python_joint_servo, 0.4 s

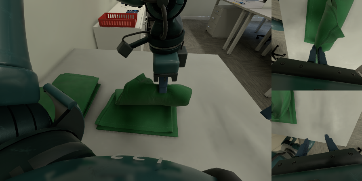R joints 116 40 -102 99 -55 88 -167, 415 -132 943, -18 19 -96, 68 -69 -26, 54. L joints 140 41 -117 126 -60 71 12, 341 125 943, 11 -8 -99, 87 48 6, 8. Torso joints 245. Base. Head 35 45. Camera 96 47 1175, 58 40 -71, 57 -82 0
right.servo_j([2.032, 0.702, -1.788, 1.736, -0.954, 1.539, -2.920])
right.gripper.move(0.054)
left.servo_j([2.450, 0.715, -2.043, 2.206, -1.039, 1.242, 0.214])
left.gripper.move(0.008)
torso.move(0.245)
base.move(0.000, 0.000, 0.000)
head.move(0.609, 0.785)

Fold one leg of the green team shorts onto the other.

left.servo_j([2.449, 0.644, -2.077, 2.344, -1.124, 1.115, 0.387])
left.gripper.move(0.004)
